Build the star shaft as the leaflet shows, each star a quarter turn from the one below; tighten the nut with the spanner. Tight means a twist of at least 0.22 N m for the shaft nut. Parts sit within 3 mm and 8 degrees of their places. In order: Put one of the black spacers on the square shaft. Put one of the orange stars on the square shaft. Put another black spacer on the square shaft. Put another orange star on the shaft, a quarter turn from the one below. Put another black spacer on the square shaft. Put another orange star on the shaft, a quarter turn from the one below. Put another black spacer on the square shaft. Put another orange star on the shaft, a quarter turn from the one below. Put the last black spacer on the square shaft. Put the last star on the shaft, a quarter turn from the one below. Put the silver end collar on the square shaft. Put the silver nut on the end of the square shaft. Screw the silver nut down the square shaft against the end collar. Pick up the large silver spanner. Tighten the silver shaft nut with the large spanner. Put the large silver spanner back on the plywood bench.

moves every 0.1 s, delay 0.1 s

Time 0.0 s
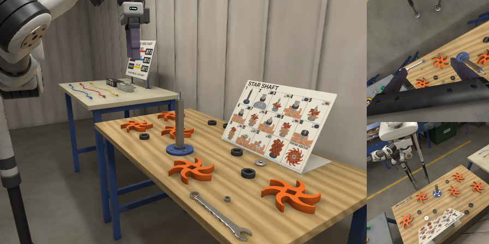C517 R468515435500600499474501596110e436493359

hold
B500501500
B500505500
B499510500
B499516500
B499521500
B499526500
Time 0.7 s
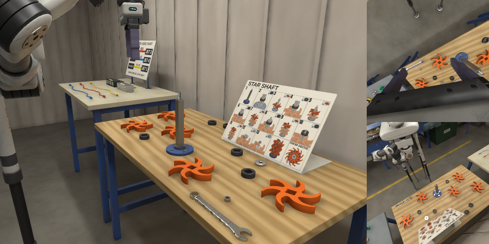C517 R467515439500600499474501596110e434493364

B499531500
B498535500
B498538500
B498540500
B498543500
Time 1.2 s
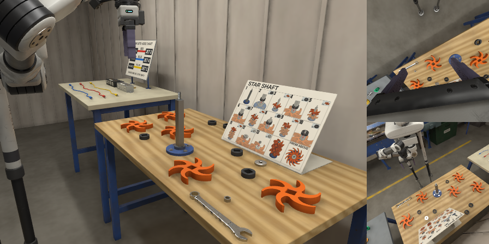C517 R462515455500600499474501596110e429493381

B498545500
B497547500
B497547500
B497547500
B498546500
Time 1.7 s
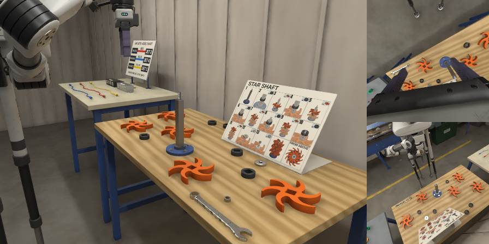C517 R455515474500600499474501596110e423493398

B498544500
B498542500
B498540500
B498537500
B498533500
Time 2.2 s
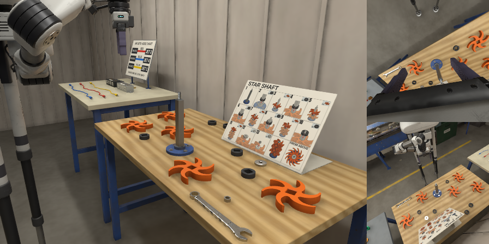C517 R448515495500600499474501596110e416493419

B499529500
B499524500
B499519500
B499514500
B500509500
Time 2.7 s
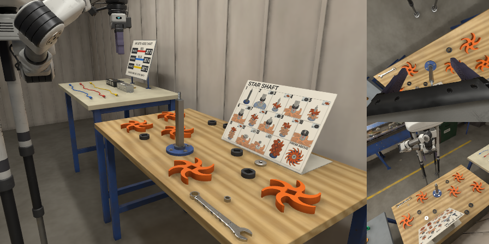C517 R444515509500600499474501596110e411493433

hold
hold
hold
hold
hold
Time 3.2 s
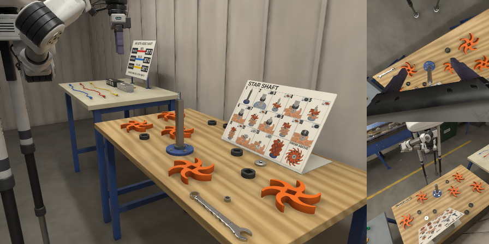C517 R443515510500600499474501596110e411493434

hold
hold
R500507502500504502460e495494500
R501516505500509505460e495492501
R502526508499514507460e499493503
R502531510499516508461e505498504
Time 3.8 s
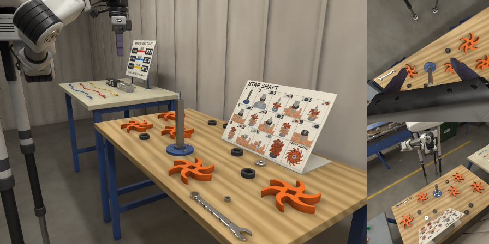C517 R443518511497600499479500598105e409491434

R502535512499518509500e508501504
R502535512500519510500e509503504
R502535512501519510500
R503535512501518509500
R504535513502518509500
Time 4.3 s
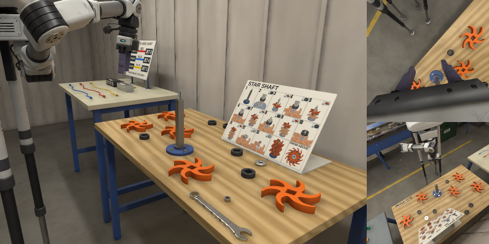C517 R444535517481598502510500600066e413492436

R505535514502518509500
R506535514503519509500e509514500
R506534514504518508500e508515500
R507534514505518508500
R508534514505518508500
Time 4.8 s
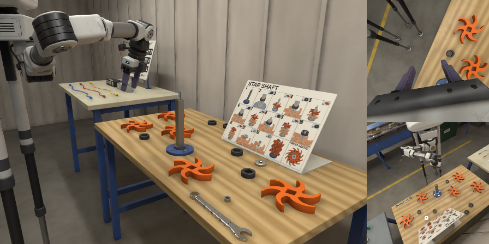C517 R447554524467593515543500590066e420501437

R508535514505519508500
R508534514505519507500
R508534514506519507500
R509534513507519506500
R509534512507518506500e497525493
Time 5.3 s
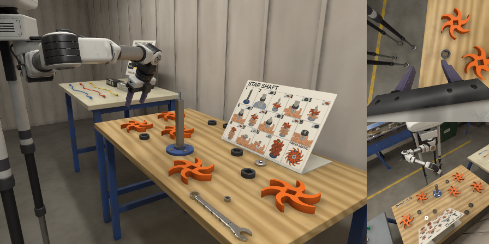C517 R450569530463587533567500574066e422511436

R510534512507518506500
R510534512508519505500
R511534512508519505500
R511534511509519504500
R511533510508518503500
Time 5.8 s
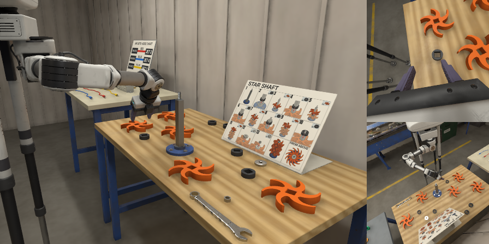C517 R455587537469578555587500549066e420525433

R509528508507515502500
R507521506506512502500
R504512503
R502504501501503500500
hold
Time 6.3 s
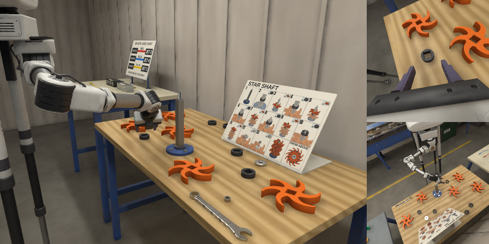C517 R459599540480569569596500528066e416538431

hold
hold
R497507508
R494515517
R491519524
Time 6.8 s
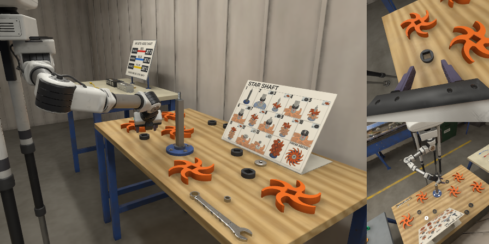C517 R459601542481570569596500527066e416538431

R492518524
R493516521
R495514518
R496512515
R497510512
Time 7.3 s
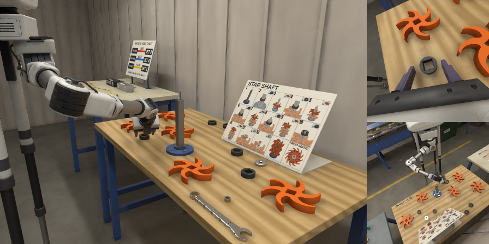C517 R455609553480570569596500527066e423542436

R498506508
R499502503
hold
hold
hold
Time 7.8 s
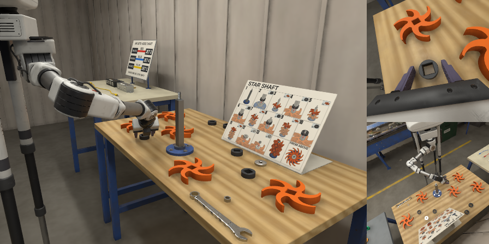C517 R454611556481570569596500527066e425543439

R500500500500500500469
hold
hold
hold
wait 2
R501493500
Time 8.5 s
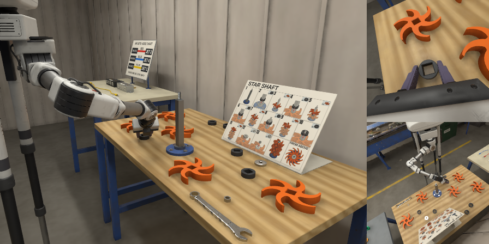C517 R454611556481570569596500527046e425543439

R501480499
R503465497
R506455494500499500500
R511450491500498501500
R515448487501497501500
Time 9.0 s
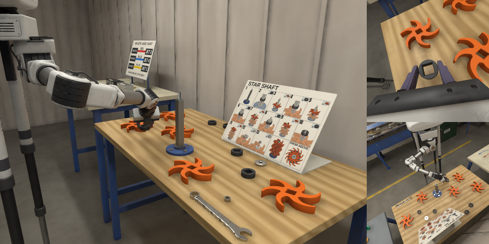C517 R456596554480570569596500528048e424536437

R518447484501497500500
R519446483501497500500
R519446483500497500500
R519447483500496500500
R519447483500496500500e502478502
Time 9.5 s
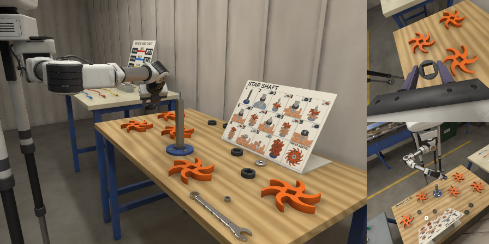C517 R465570546477570568595500532046e423526435

R519447483500497501500e503477504
R521450481500497500500e505480506
R524456478500496500500e507484508
R529466474501495500500e510488510
R533480471500494500500
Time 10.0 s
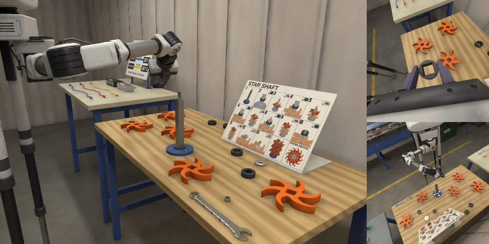C517 R476545536472570566592500538046e424516437

R536492469500494500500
R536501468500494500500
R532507471500495500500
R526510476499496500500
R517509485
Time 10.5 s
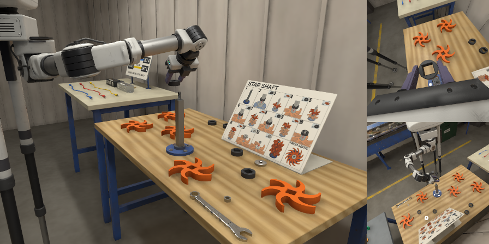C517 R493543521466569564588500547046e431516443

R509507493
R503504498
hold
hold
hold
R501509500
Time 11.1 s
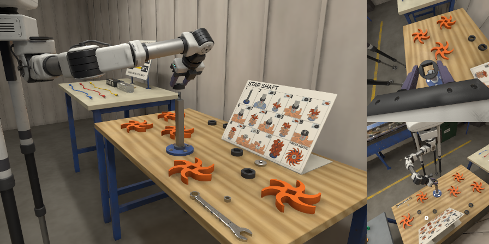C517 R496545518465570563588500548046e434518446

R502517501499501501500
R502523501
R501522501e498508498
R500518500e498504498
R500512500e499502499
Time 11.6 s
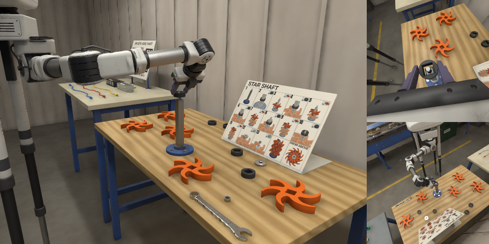C517 R497554518465570563588501548046e434521446

R500509499e499505499
R500510500
R500519500500501500500
R500531500
R500541500
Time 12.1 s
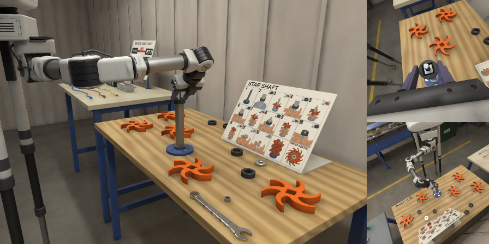C517 R497563518466570563588501547046e434526445

R500545500
R501546500
R500547500
R500548500e500519503
R500547500e502519505
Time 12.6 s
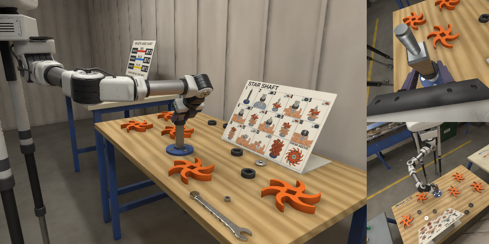C517 R497584518465570563588501547046e434536445

R500544500
R500541500
R500532500
R500521500
R500510500
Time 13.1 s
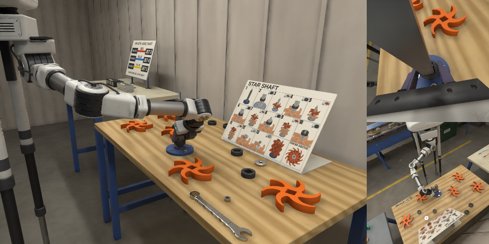C517 R497603518465570563588501547046e434545448

hold
hold
R500501500500500500520
hold
hold
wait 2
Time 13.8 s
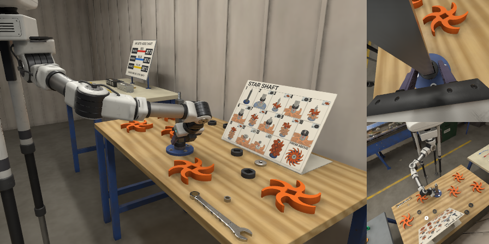C517 R497605518465570563588501547066e434547448

R500499500
R503495495
R508489486
R510482476500499499500
R508479468
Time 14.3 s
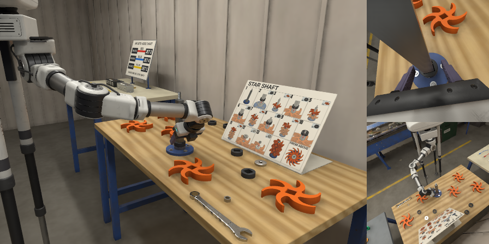C517 R498603516465570563588501547066e434546448

R499479461499497498500
R486481455498495498500
R474484454497492498500
R464487456496491498500
R456490469496490498500e466484470
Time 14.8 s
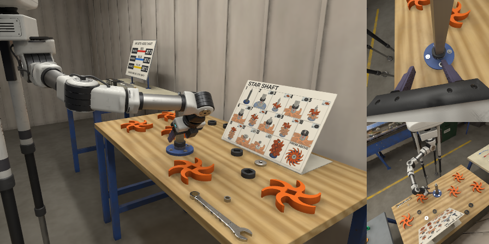C517 R495593496464572559585500553066e428539441

R449492488496491498500
R447495510497491498500
R449498526497492498500
R453500535498493499500
R455500539498494499500
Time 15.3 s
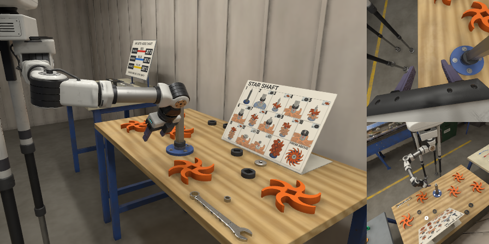C517 R471590493459577548576500565066e412534428

R457501542498494499500
R459501545498494498500
R464502548499494498500
R469502551499494498500
R476502554499494499500
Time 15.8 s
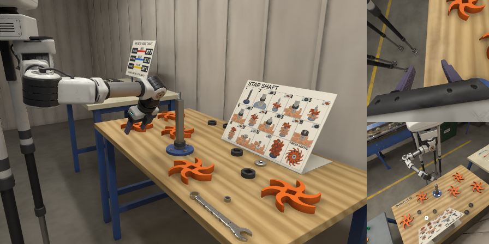C517 R450590514457580541569500572066e410533427

R484503556499494499500e537498524
R492503558499495498500e544498534
R498503559499495498500
R504503559499495498500
R508504558499496498500
